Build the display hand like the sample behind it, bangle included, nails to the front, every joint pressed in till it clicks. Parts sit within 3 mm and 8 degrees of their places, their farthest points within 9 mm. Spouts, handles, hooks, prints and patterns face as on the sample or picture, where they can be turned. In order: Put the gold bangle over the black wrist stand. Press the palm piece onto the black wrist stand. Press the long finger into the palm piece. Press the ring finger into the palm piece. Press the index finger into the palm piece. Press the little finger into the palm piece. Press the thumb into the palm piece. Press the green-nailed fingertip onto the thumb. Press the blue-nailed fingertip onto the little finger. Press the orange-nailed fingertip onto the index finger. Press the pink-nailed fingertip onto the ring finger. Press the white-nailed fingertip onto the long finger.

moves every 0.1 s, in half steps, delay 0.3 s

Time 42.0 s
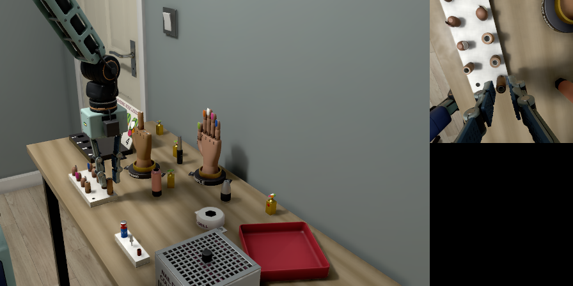C524 R438626481499600500581500558024e411486433

R500508500500500500500
hold
hold
R500500500500500500477
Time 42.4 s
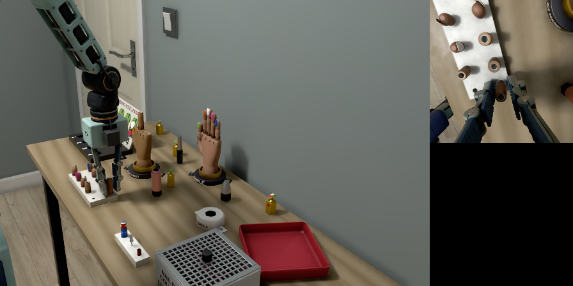C524 R438631481499600500581500558024e413490437

hold
hold
hold
hold
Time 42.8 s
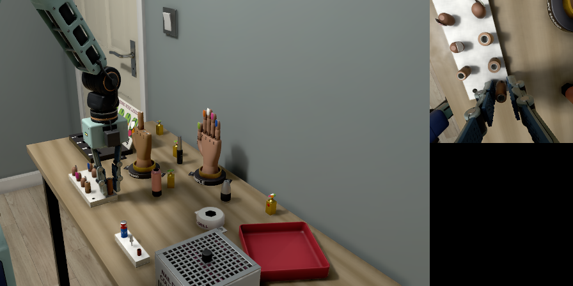C524 R438632481499600500581500558018e413490437

hold
hold
hold
R501490499
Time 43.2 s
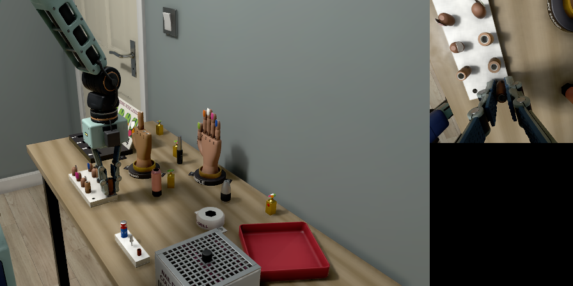C524 R438632481499600500581500558015e413490437

R500478500
R503458506
R508440515
R513426531
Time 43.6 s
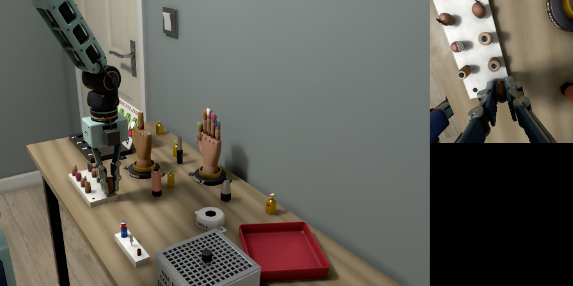C524 R438630481499600500581500558015e413490436

R519416547
R525416558
R529418564
R532424566
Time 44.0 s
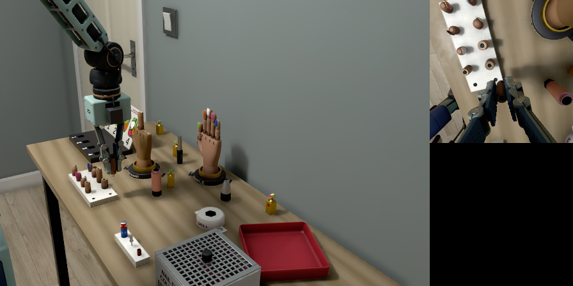C524 R441616486499600500581500558015e411484432

R532426569
R533432573
R535440575
R530464568
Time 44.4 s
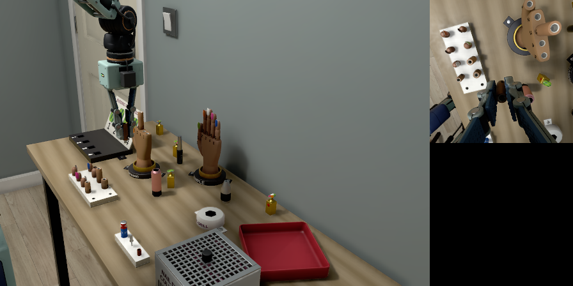C524 R447598500499600500581501558015e412484431

R525494555
R516532536
R508558518
R502554507
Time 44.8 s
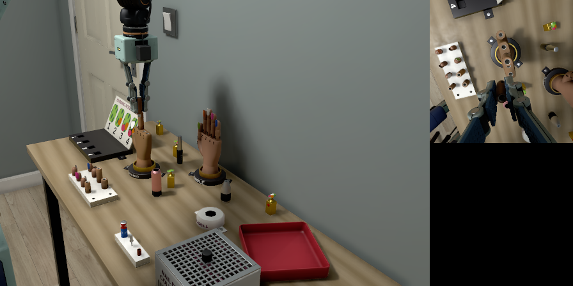C524 R454587515499600499581501558015e417492438

R500536500
R499518499
hold
R500502500
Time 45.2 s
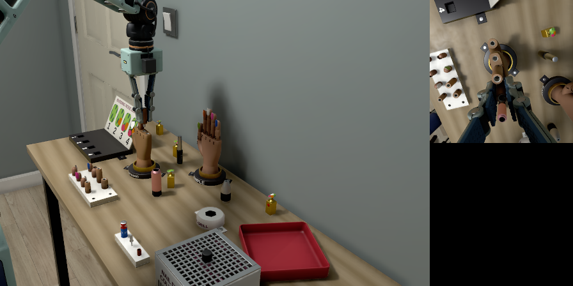C524 R456597518499600500581501558015e420500443

hold
hold
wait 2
R500502500
R499504499
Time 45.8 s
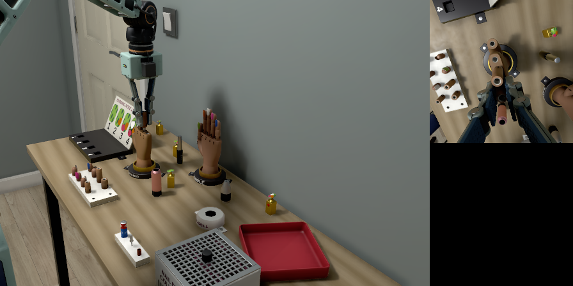C524 R456599518499600500581501558015e420500443

R499506499
R500506500
R500506500
R500508500
R499510499
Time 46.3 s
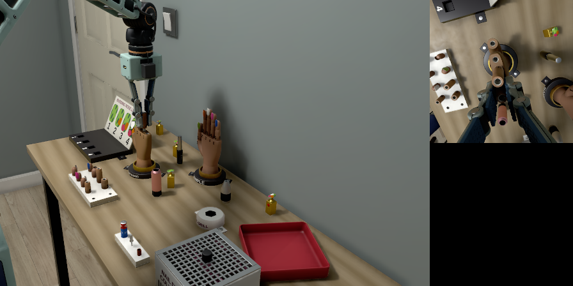C524 R455600518499600500581501558015e420500443

R500514497
R498518496
R500518494
R500514494
